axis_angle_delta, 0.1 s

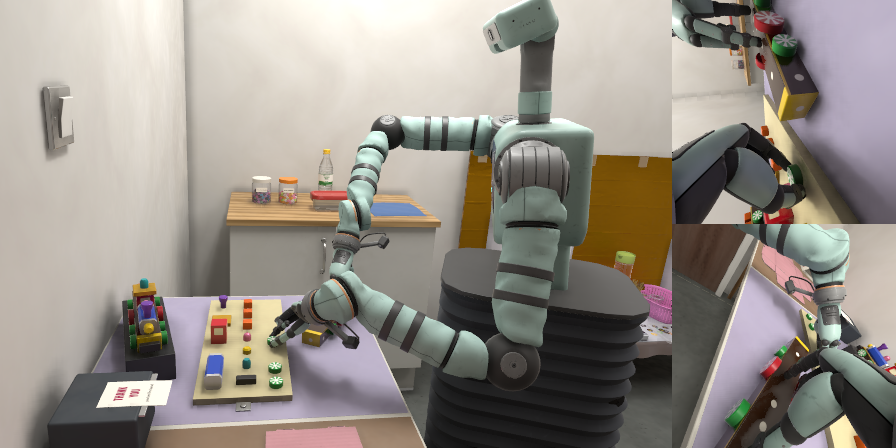R 392 112 38, 0 0 -100, 12 99 0, 58, tips 13 -11 103, 13 82 105, 6 36 62. L 474 297 24, 65 27 -71, -41 91 -3, 9, tips 13 -24 104, 13 -55 105, 6 -37 60. Base. Camera 145 1145 517, 24 -93 -27, -96 -26 5

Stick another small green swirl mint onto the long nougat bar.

right position: -0.1 -0.2 -0.6; rotation: -0.99 0.13 -0.01 1.5; gripper: 4.3; thumb: 0.0 0.0 0.0; index: 0.1 -0.9 0.2; middle: 0.0 0.1 -0.1
left position: 0.2 -0.2 0.4; rotation: -0.28 0.96 0.01 0.4; gripper: 0.0; thumb: 0.0 -0.4 -0.1; index: 0.0 0.4 -0.1; middle: 0.0 0.0 -0.2
base: 0.0 0.0 0.0
